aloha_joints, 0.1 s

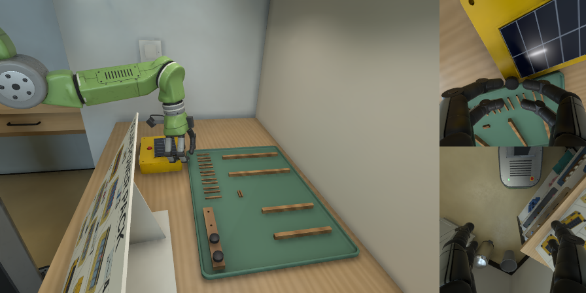R joints -20 -43 87 74 105 165 34, 378 -91 1058, 0 0 -100, 0 100 0, 126, tips 18 -74 147, 18 74 147, -18 74 147, -18 -74 147. L joints 68 -5 22 79 151 108 20, 254 567 844, 13 8 -99, -53 85 0, 27, tips 18 22 131, 18 -22 130, -18 -21 131, -18 21 130. Torso joints 828. Base. Camera 743 175 1237, -58 65 -49, 73 68 5
[1.190, -0.095, 0.388, 1.383, 2.636, 1.879, 0.344, 0.22, 0.018, 0.022, 0.131, 0.018, -0.022, 0.130, -0.018, -0.021, 0.131, -0.018, 0.021, 0.130, -0.342, -0.748, 1.524, 1.289, 1.828, 2.880, 0.599, 1.00, 0.018, -0.074, 0.147, 0.018, 0.074, 0.147, -0.018, 0.074, 0.147, -0.018, -0.074, 0.147, 0.828, 0.000, 0.000, 0.000]

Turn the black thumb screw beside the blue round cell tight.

[1.188, -0.094, 0.388, 1.383, 2.636, 1.878, 0.345, 0.20, 0.018, 0.019, 0.131, 0.018, -0.019, 0.131, -0.018, -0.019, 0.131, -0.018, 0.019, 0.131, -0.342, -0.748, 1.524, 1.288, 1.828, 2.880, 0.599, 1.00, 0.018, -0.074, 0.147, 0.018, 0.074, 0.147, -0.018, 0.074, 0.147, -0.018, -0.074, 0.147, 0.828, 0.000, 0.000, 0.000]
